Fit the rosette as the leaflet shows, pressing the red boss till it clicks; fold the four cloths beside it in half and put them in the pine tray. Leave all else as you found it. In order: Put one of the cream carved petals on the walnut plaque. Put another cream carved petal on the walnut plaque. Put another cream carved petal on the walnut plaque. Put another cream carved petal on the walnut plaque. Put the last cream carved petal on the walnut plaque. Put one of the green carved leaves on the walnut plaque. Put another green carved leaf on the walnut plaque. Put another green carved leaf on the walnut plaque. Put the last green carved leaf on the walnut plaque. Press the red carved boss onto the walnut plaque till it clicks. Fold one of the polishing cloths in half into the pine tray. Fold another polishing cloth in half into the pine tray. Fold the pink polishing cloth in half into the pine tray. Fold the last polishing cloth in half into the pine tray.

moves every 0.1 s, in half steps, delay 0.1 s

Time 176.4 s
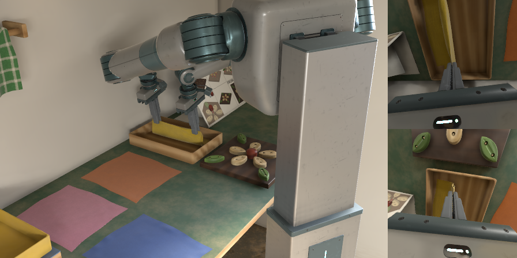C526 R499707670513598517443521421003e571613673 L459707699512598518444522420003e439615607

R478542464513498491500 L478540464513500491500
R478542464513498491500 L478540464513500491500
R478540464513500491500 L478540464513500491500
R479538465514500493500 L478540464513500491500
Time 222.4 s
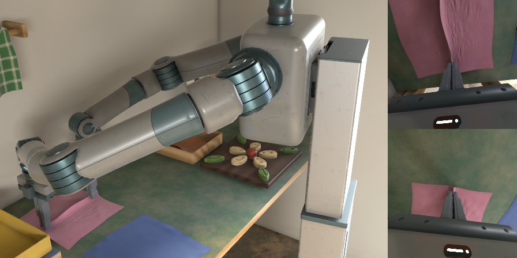C526 R410722583500600500583500444003e478628629 L382722542500600500583500444002e429630474

R504464501 L502462501
R504470501 L502470501
L504482501
hold
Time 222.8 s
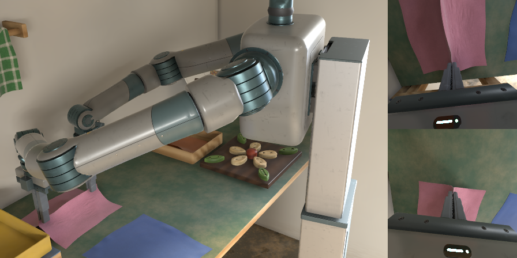C526 R410716583500600500583500444003e477625631 L382715542500600500583500444002e429627473

hold
hold
R502478499 L502476499
R502454499e495474505 L502454499
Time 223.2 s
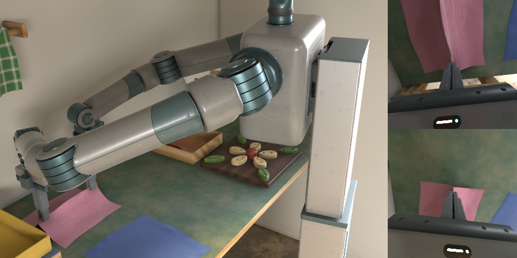C526 R410715583500600500583500444003e477624632 L382715542500600500583500444002e429627472

R502418501e492452515 L502418501
R507396502e491438521 L504396501
R514382498500504500500e492436523 L508382500500504500500
R523380494500506500500e497436528 L516380500500506500500
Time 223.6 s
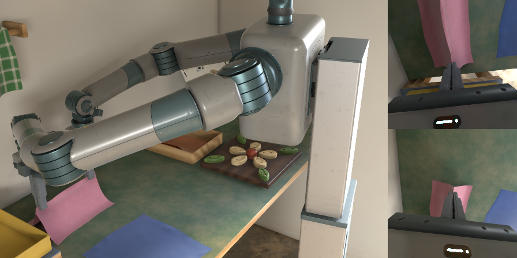C526 R410701583500600500583500444003e476617635 L382701542499600500583501444002e428622470

R538386496500510500500e501438535 L526386503499510498500
R554396500499514498500 L535396513499514498500
R576412506499520498500 L549410528499520498500
R591426515499524498500 L557426542498524501500
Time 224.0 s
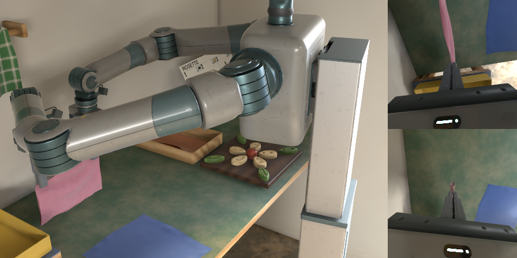C526 R417683582499600500579501439003e477606642 L386683543500600501579500439002e426613467

R594448526499530498500 L552448560498530501500
R586468535499536498500 L538468579500536500500
R574486542499542498500 L528484594499542498500
R566496544499544498500e532498556 L520492602500544500500
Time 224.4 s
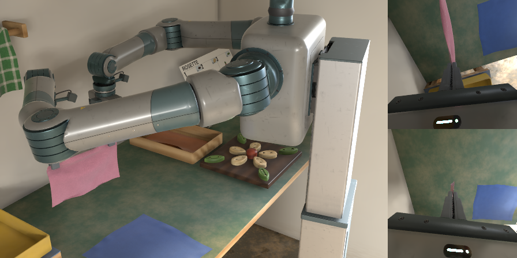C526 R430674586499600500569501428003e481601654 L393675551500600500569500428002e424609472

R562498543499544498500 L519496607500544500500
R561498541499544498500 L521496606501544502500
R559496540499544498500 L523494608501544502500
R556496539499544498500 L526494609501544502500
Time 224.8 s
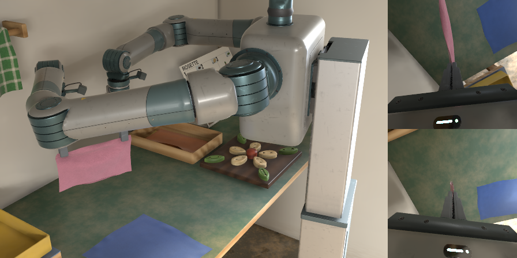C526 R441674594500600500546500411003e487600664 L397674571500600500545500411002e422609487

R552496540500544500500 L526496611501542502500
R549498536500542500500 L528496609501542502500
R541498530500536500500 L525496593502536501500
R531498523499528498500 L521496571502528499500
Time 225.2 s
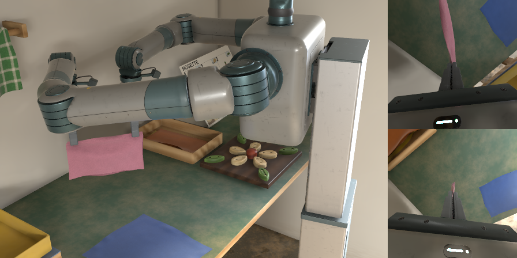C526 R450674600499600500522500402003e494601672 L401673589500600500522500402002e422608505

R518498514 L514498542502516499500
L507498519500508500500
R504498501
hold
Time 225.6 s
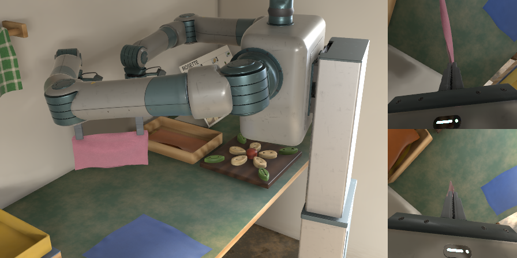C526 R453674603500600500512500401003e496601675 L403673597500600500512500401002e424607514

hold
hold
hold
hold
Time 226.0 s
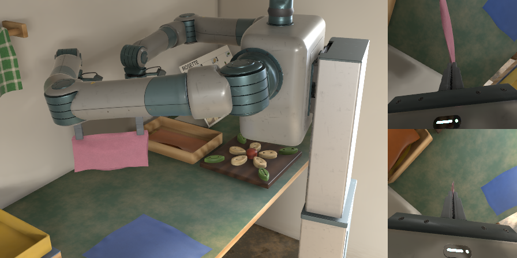C526 R453674603500600500512500401003e497601675 L403673597500600500512500401002e424607514

R501498498501502502500 L501498496
hold
L501498496
R502498499500500500500
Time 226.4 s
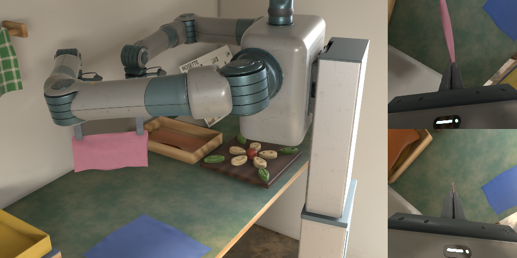C526 R453674603500600500512500401003e497601675 L403673597500600500512500401002e424607514

hold
hold
hold
hold
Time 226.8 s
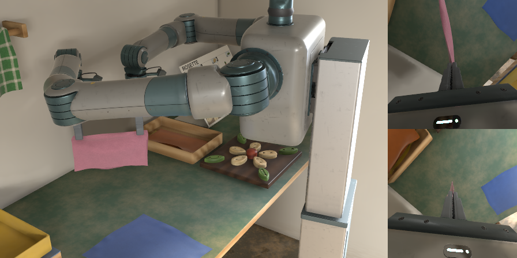C526 R452674603500600500512500401003e497601675 L402673597500600500512500401002e424607514

B500500497
B500500488
B500500476
B500500463
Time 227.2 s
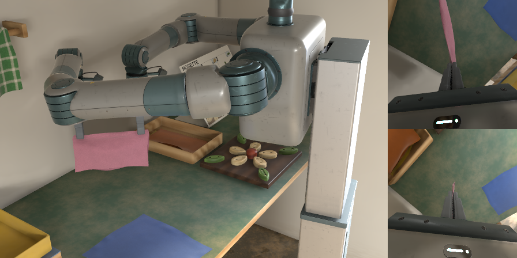C526 R454674605500600500510500400003e498601676 L404673600500600500510500400002e423607515

B500500452
B500500442
R504498500 B500500434
B500500427
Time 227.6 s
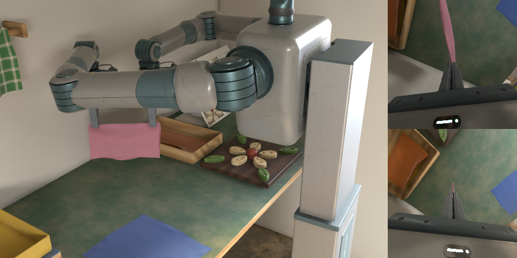C526 R464674621500600500495500400003e516601684 L414673623500600500495500400002e421607535

B500500422
B500500420
B500500419
B500500420
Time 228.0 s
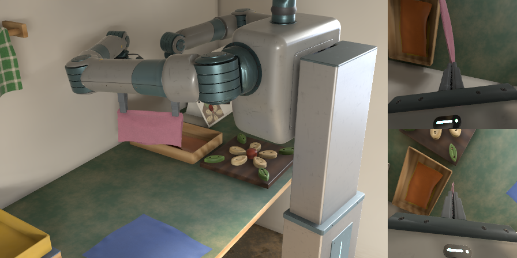C526 R484674642500600500473500404003e549601692 L436673656500600500473500404002e423607567

B500500423
B500500429
B500500436
B500500444
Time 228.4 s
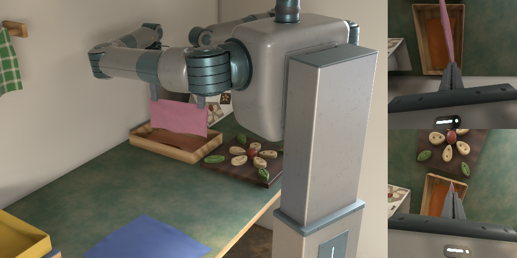C526 R505674657499600500455500411003e582601693 L460673679500600500455500411002e432607598

B500500454
B500500466
B500500479
B500500491
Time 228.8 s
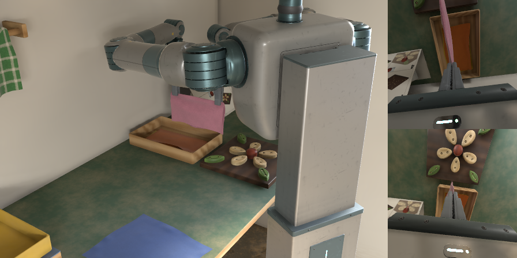C526 R523674665499600500443500418003e603601690 L481673693500600500443500418002e441607617

hold
hold
hold
hold
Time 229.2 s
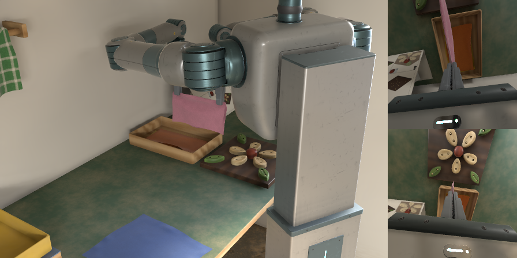C526 R524674665500600500442500419003e605601689 L482673694500600500442500419002e442607619

hold
hold
hold
hold
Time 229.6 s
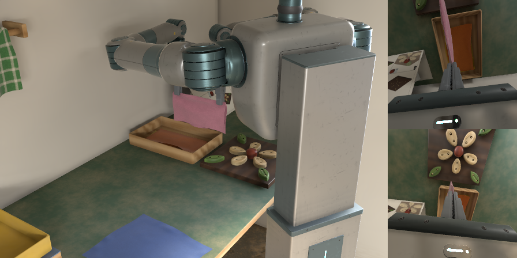C526 R524674665500600500442500419003e605601689 L482673694500600500442500419002e442607618

hold
hold
hold
R493498507 L493498507
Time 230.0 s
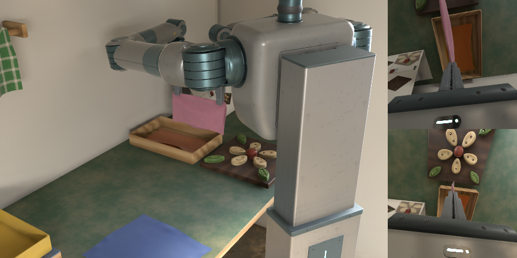C526 R524674665500600500442500419003e605601689 L482673694500600500442500419002e442607618

R483500520 L483500520
R469500535 L468502536
R458502547 L458504547
R451504554 L453504555
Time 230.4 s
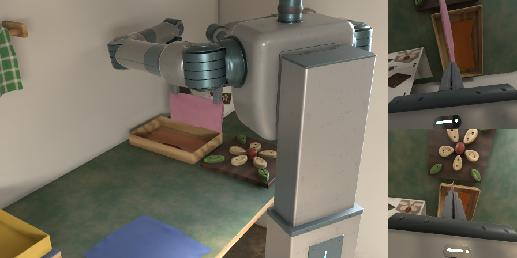C526 R520674669500600500442500419003e603601689 L479674698500600500442500419002e444607620

R452506557 L452504557
R456514555 L457512556
R463526550 L463524550
R478542543 L478542543
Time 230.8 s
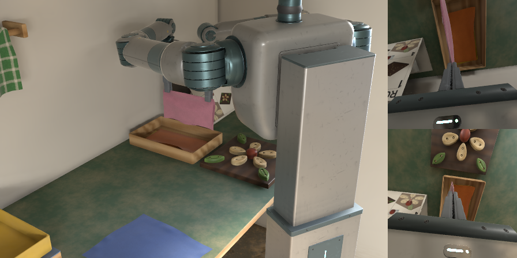C526 R513675677500600499442500419003e597602688 L472675707501600499442500419002e450606624

R489554536 L487554535
R500554526 L500554526
R505546518e495522497 L505544515
R502532501501500498500 L502532501503500502500
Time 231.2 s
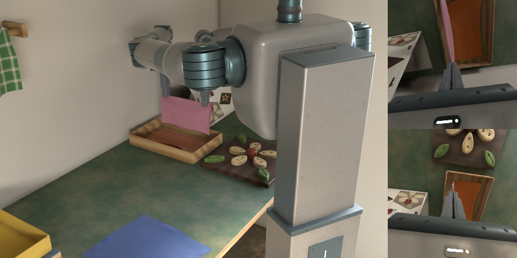C526 R510683684500600500442500419003e595607687 L469683714501600499442500419002e459609629

R494522487504500498500 L492522486504500500500
R482522472505500496500 L482522472507500497500
R476528463508500495500 L474526462509500494500
R470530457509500494500 L471530456510500492500
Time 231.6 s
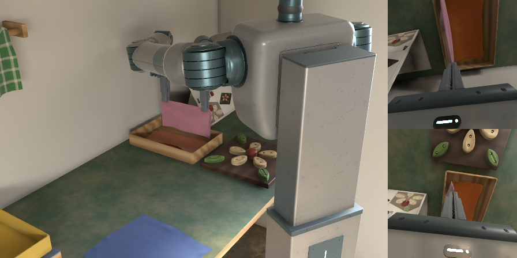C526 R509688684501600501442501419003e593609686 L468688713500600501442501419002e457612627

R472532458512500493500 L471532456510500492500
R474534460513500491500 L473532457511500490500
R475538461513500491500 L476536459511500490500
R477540462510502492500 L477538462511500490500
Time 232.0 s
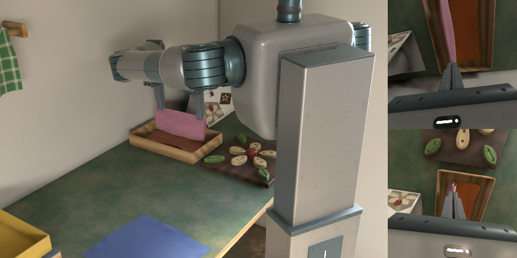C526 R504695676506600508442510419003e584612683 L463695705505600508442510419002e444617618

R476540463510500492500 L476540463510500492500
R478540464511500493500 L476540463511502493500
R478540464511500493500 L478540464511502493500
R478542464511500493500 L478540464513500491500
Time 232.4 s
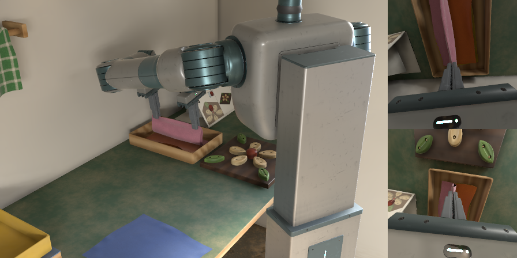C526 R500701671510599513443516420003e575616679 L459701700509599513443516420002e435623608

R478540464511500493500 L478540464513500491500
R478542464513500491500e439522461 L478540464513500491500
R478540464513500491500 L478540464511500493500
R478540464511500493500 L478540464510500492500
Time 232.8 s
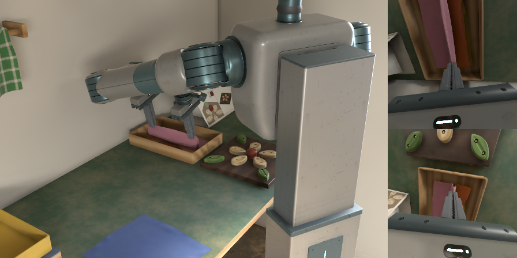C526 R495710664515597521444526421003e565620673 L454709694515597521444526422002e428628598

R479538466510500492500 L478540464510500492500
R482534472509500494500 L482534469509500494500
R486526477508500495500 L488526478508500495500
R494514487 L494512487
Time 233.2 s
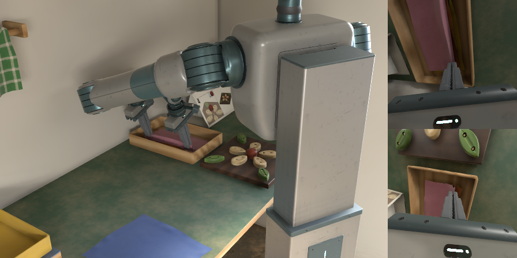C526 R491716659520594526445533423003e556624666 L450716688519595527445532423002e423633589

hold
hold
L501498498
L501498498
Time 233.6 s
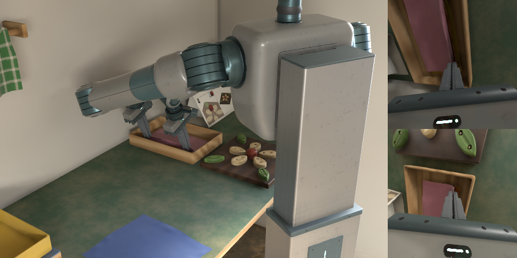C526 R491718658520594528445534424003e554626664 L449718687519594528445534424002e422634586

hold
R501498498500500500518 L501498498500500500518
L503496499
R503496499
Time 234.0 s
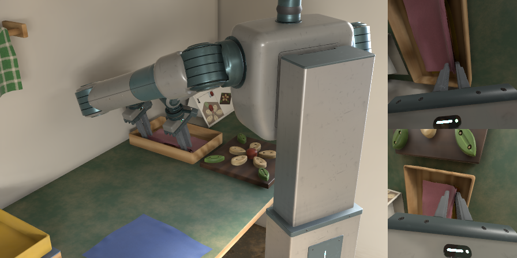C526 R490718658520594528445534424021e554626664 L449718687519594528445534424021e422634586

hold
hold
R502496497 L502496497
R500490496 L500490496
R498480492 L498480492
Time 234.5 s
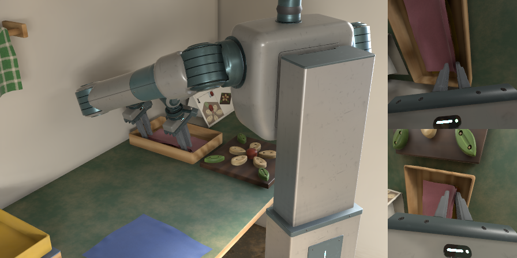C526 R490718658520594528445534424021e554625664 L449718687520594528445534424020e422634586

R495464490499500502500 L495464490497500501500
R491450485494500506500 L492448486492500505500
R491440480486498510506 L491438477487498509506
R497438475480496513500e533468533 L493434467481496514500
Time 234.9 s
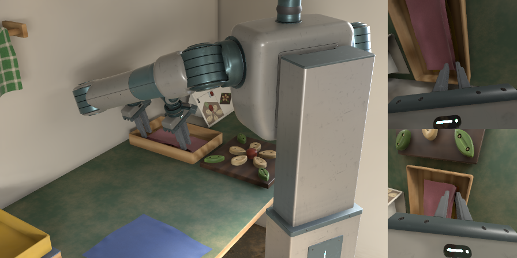C526 R489713656519594527445533423021e553623665 L448713686519595526445532423020e420632586

R506438468476492516506 L496438455476492516510
R509440463475490517500 L500440448474490519500
R517446461475488517504 L505448444475488517504
R523454456476488516500 L513454439476488516500
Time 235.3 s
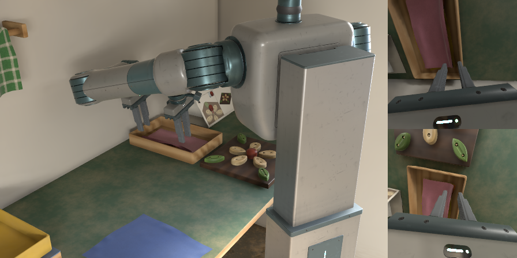C526 R489703652510598515446518418032e560618671 L447703679510598515446518418032e418624587

R525466464481490512500 L515466446479490510500
R518480476 L513478465
R509492489 L507490485493498503500
hold
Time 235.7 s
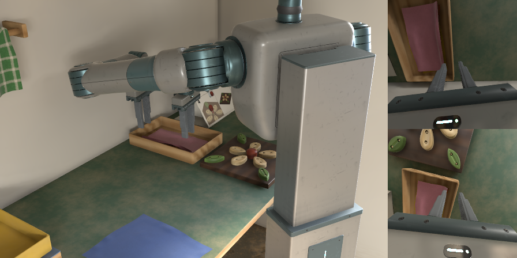C526 R492696646502600504450504413036e569617676 L449696671502600504450505413036e418619588

R502498497498500499500
hold
hold
hold
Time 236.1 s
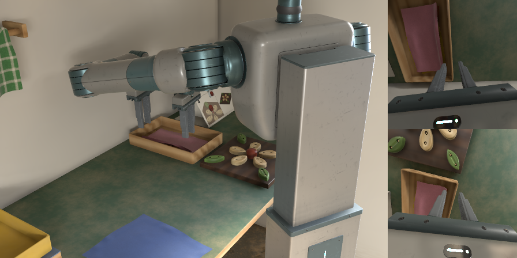C526 R492696645502600503450504413036e569618676 L449696670502600503450503413036e418619589

hold
hold
R502500501 L504498500
hold
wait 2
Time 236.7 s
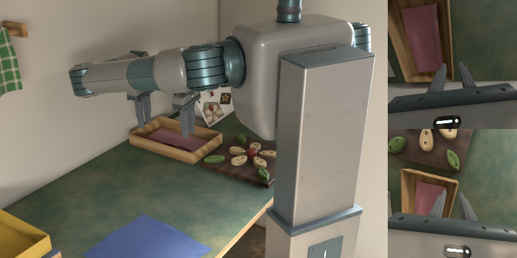C526 R492696645502600503450504413036e569618676 L449696671502600503450504413036e418619589

hold
R510498488500496500500 L507496481500496500500
R517498473499492502500 L511496460499492502500
R529498454499486502500 L517498428499484502500
R536498440499480502500 L521498407499480502500
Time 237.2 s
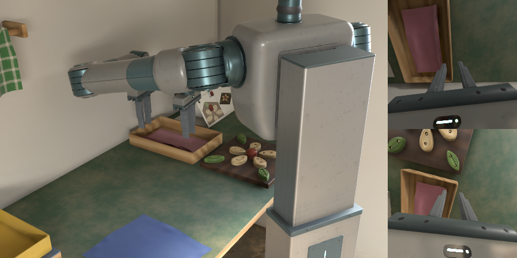C526 R493696644502600503452503412036e569618676 L450696668502600503452503412036e417619587

R541498431499476502500 L523498394497476501500
R541498429497476501500e500500500 L525498390498476499500
R541498429497476501500e497500498 L526498388497476501500
R540498430498476499500 L528498390497476501500
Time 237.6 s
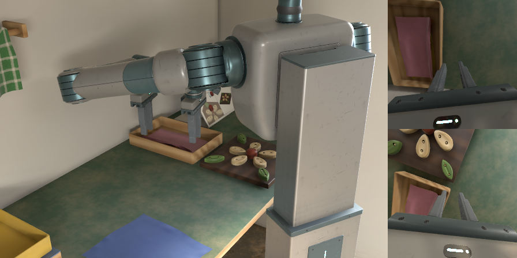C526 R499696633500600502463502407036e571619677 L453696652500600503463503407036e411620576

R541498429498476499500 L529498388496476500500
R541500429498476499500 L529498388496476500500
R538498429497476501500 L529498388496476500500
R534498432497476501500 L529498391497478501500
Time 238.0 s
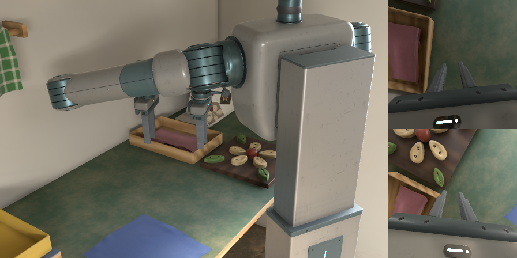C526 R506696621500600502477502403036e569620676 L457696633500600502477501403036e407620564

R530498441497480501500 L526498407498480499500
R525500454498484499500 L520498427498484499500
R517500473 L513498456
hold
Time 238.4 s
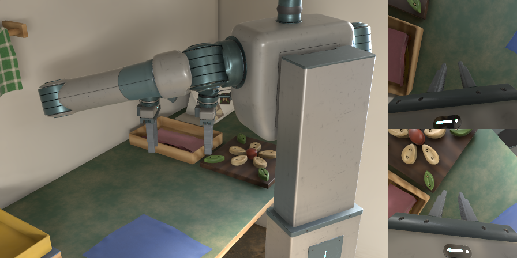C526 R511696611500600500489500401036e567621674 L461696617500600501489501401036e405621554

hold
hold
hold
hold
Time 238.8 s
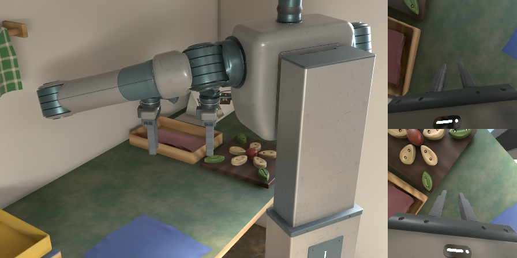C526 R512696610500600500491500400036e567622674 L462696614500600500491500400036e404621553

B500500502
B500500509
B500500518
B500500529
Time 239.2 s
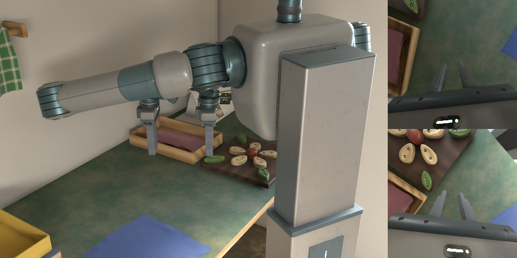C526 R511696609500600500492500400036e565622674 L461696613500600500492500400036e404621551

B500500539
B500500548
B500500556
B500500564
